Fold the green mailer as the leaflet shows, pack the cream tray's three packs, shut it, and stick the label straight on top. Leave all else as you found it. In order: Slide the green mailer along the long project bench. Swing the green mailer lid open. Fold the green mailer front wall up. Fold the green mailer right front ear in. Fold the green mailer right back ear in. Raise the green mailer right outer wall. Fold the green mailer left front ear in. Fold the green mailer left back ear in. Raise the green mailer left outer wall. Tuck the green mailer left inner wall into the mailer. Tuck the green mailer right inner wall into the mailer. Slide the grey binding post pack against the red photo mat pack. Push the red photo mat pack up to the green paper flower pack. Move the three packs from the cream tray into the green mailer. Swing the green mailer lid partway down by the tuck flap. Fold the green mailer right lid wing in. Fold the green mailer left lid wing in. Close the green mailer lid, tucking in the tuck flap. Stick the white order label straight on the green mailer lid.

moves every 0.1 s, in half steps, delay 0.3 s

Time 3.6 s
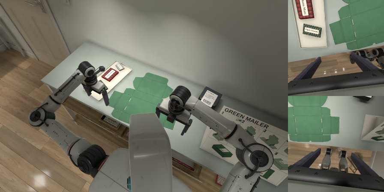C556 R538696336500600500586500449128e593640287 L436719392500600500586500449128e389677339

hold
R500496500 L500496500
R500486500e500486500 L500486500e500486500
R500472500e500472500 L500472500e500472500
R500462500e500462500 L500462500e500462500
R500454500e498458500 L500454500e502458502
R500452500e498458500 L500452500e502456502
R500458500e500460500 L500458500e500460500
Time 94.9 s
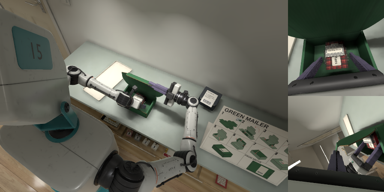C556 R513694403417504555477589460002e548691293 L495745402525586545588500452116e411672400

R498516498553500471500e488512501
R500514502553500471500e485512509
R502514504551500471500
R502514504553500471500
R502514504553500471500
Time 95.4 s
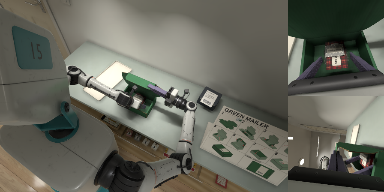C556 R513699402417499555507599513002e544696293 L495745402524586545588500452116e411672400

R503512506553500471500
R503510508549500472500
R501504506530500483500
R500500502
R500498500504500498500
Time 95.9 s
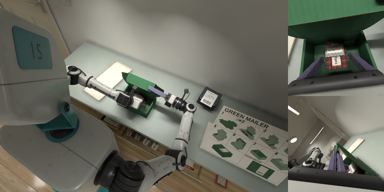C556 R513703403416495554528580552002e539698299 L495745401524586545588500452116e411672400

hold
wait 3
R500496502
hold
R500496502
L496512498
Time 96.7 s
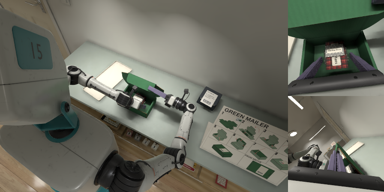C556 R514703403416494554530577556002e539698300 L495745401524586545588500452116e411672400

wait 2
R498488496472500516524
R495480493441500531500e523496470
R497478494432500536500e527490470
R498478496432500538500e524486480
R498484498430500538500e523482486
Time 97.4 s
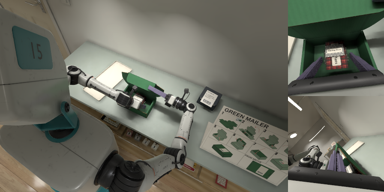C556 R513701403416497555520591536002e541698296 L495745401524586545588500452116e411672400

R504484496430500538500e525478492
R530484485439500535500e529474489
R557482471452502524500 L498502498
R569482466481516490500 L495458493e497472512
R567480468510526453500 L489406487e494448520
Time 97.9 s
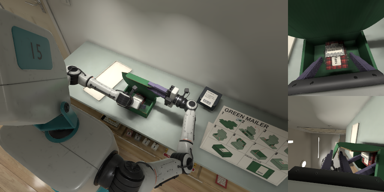C556 R514695401417502555488597479026e548692292 L495745401524586545588500452116e411672400

R557486469524518434500 L481386484498504502500e484442523
R551500474525504428500 L465402491496510504500e466448523
R544512482523494426500 L434440518491522507500e415456528
R540518484521486426500 L406474544489534511500e369464526
R533520487519480427500 L393488554487540513500e354468513
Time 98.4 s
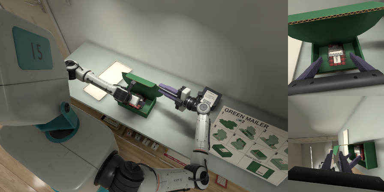C556 R531691393431526567514596477026e559682274 L491726398525587543586500450116e406661404

R531520491514474431500 L393488554485544513500
R525524494510462435500 L411484554489548511500
R518526500504454436500 L433482556493552509500
R516528503502452438500 L456480560497558506500
R516526503501450440500 L472478560500564502500
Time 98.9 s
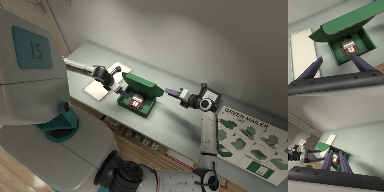C556 R541696389448557564575566503026e563674276 L465719410528593523563500423116e370652406

R508526505501444446500 L483478559500568502500
R501528510498438452500 L495478560502572500500
R499530516496434457500 L513484559502576500500
R496528518494434461500 L531488557504576500500
R488524521493442465500 L542492544504566500500e587492518
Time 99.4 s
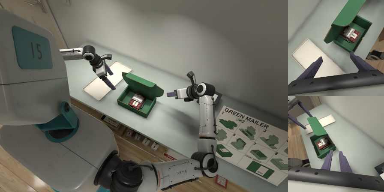C556 R544703390460582541586518548026e561668293 L456713427533595502508499400116e363649404

R478518524496454474500 L546494526504552500500
R461508531497474486500 L552496499504530500500
R449502531 L554498477
R464500521 L534500481
R487500507
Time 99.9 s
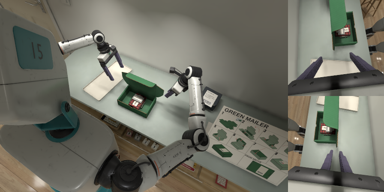C556 R541710396472594518552499585026e554663312 L466710438529594484450501413116e384649408

L502500500
R500500500502500500500
hold
hold
hold
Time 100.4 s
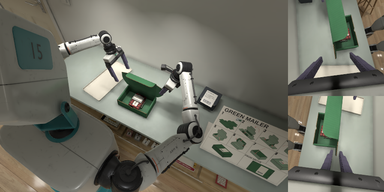C556 R534710400473594518551498586026e552663314 L472710435528595485449501414116e387649408

hold
R500502500e502496498
R500504500e502496498
Re502496500
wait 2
R500500500500500500474 L500500500500502500460
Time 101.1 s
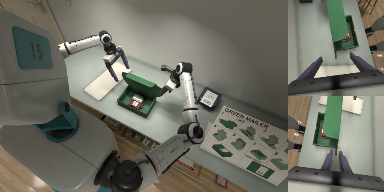C556 R534710400473594518551498586026e552663314 L472710435529595485449502414116e387649408

L500500500500502500460
L500500500500500500460
hold
L500500500500500500460
L500500500500500500460
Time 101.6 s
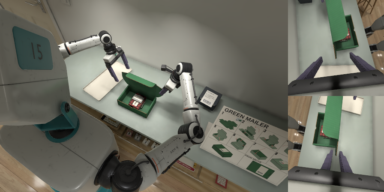C556 R534710400473594518551498586026e553662314 L472710435528595485449501414104e387649408

L500500500500500500460
L500500500500500500460
hold
L500500500500500500460
L500500500500500500465
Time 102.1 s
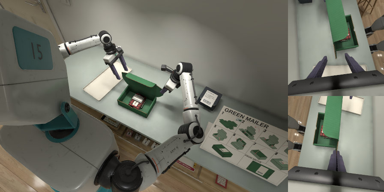C556 R534710400472594518551498586002e552662314 L472710435528595485449502414066e387649408

hold
hold
hold
hold
hold
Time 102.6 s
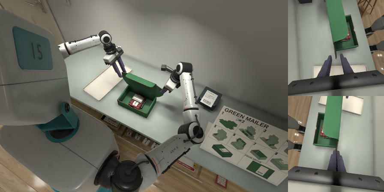C556 R534710400472594518551499586002e552662314 L472710435528595485449502414020e387649408

R500500498500504500500 L500500498500496500500
R495500491500524500500 L497500490500476498500
R489500487502544500500 L494500481500454498500
R483500484502552500500 L494502477500446498500
R481500484500552502500 L496502478500444498500e462490497
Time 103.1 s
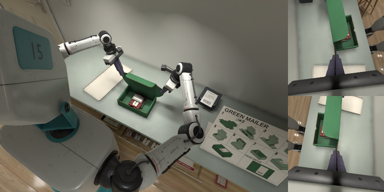C556 R534710399474594520558498582002e554663312 L472710434530595487456502410002e384649408

R481500486500552502500 L496502476498444498500
R479500488502554502500 L498502476500444498500
R479502490502554502500 L502502476500446498500
R479502492504552502500 L504502476500446496500
R476502494504552500500 L506504476501444494500
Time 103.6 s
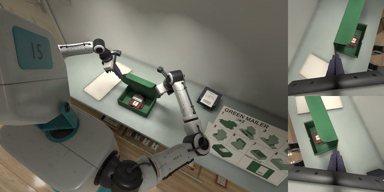C556 R529710395488594533590497543002e557668303 L470710427534594506508504400002e374648407

R474502496504552502500 L508504477501444494500
R476504496506552503500 L510504477501446494500e526494504
R476504498506552503500 L512504479503446494500
R476504500508552503500 L512504481503446492500
R476506502508550503500 L514506481503446490500
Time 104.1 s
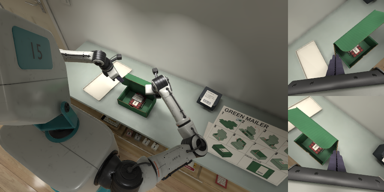C556 R523711393506592540600496493002e555672304 L472711421530592526558504419002e377647408

R480510498514540499500 L510508481507456489500
R483512492518530496500 L504512480513470485500
R485518487525516490500 L496518482522484484500
R490522483529504487500e507526463 L492522481528494484500
R492526481532500485500e508526457 L490524481532498483500
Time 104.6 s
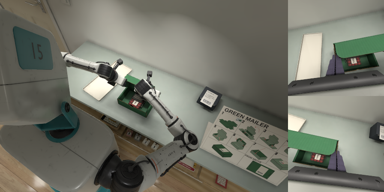C556 R517713392525586545588500452002e549678310 L475713416525586545587500451002e386650408

R492528481532500483500 L490526483532500485500
R492528483530500483500 L491526487532500485500
R493528485530500483500 L493526487530500483500
R495530488532500483500 L495528489532500483500e519548488
R495530489530500485500 L495526489530498485500e523546486
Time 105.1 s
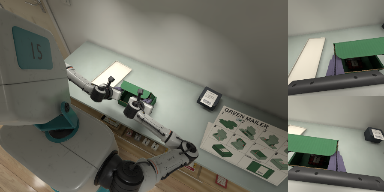C556 R515719388538563568587501451002e550687299 L472719411537563568588499453002e387661407

R497518494517500492500 L497514494517498492500e515528491
L500504498504500496500
hold
L500498502500500500500
L500498502500500500536
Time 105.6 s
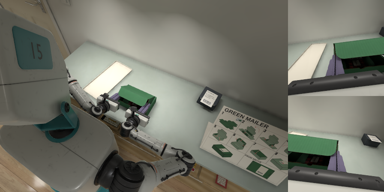C556 R513724386544543579587501451002e548693293 L471725408543544579588499453002e391670404

hold
L500500500
hold
hold
hold
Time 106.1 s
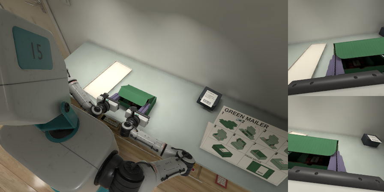C556 R513724386544544579587501451002e548693293 L471724409543544579588499453005e391670404

L498500498498500502500
L490500481491500507500
L481500464483502510500
L476500458479502512500
L469500465479502514500e486484505
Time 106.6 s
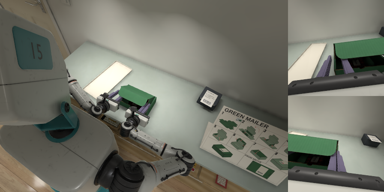C556 R513724386544544579587501451002e548693293 L470724406542549577588499453038e390670404

L440494499476500516500e435456512
L415484532474502518500e379430507
L432470536478514526500
L466458525483528537500
L488452517486538543500
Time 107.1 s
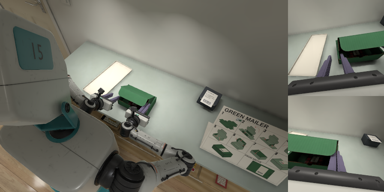C556 R513724386544543579587501451002e548693293 L456723404535568564587501451038e375661406

L499450514488542543500
L513450507486546541500
L526450498484550539500
L535452495485552537500
L539456492485554535500e558454505
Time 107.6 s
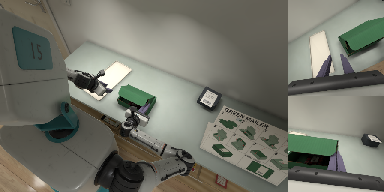C556 R513724386544544579587501451002e548693293 L453709408525587543560521423038e366640406

L548466484485556531500e570462504
L558478479484556527500
L566488478482556524500
L571496474480556522500
L575508471478554518500
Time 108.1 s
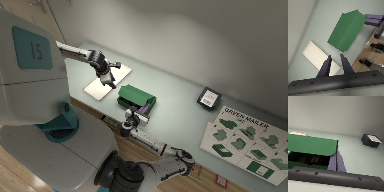C556 R513724386544544579587501451002e547693293 L465699405511598519506518402038e384629407

L575522473479550514500
L564534478483540510500
L548542484489528507500
L524544496496514502500
L508540503e508512499
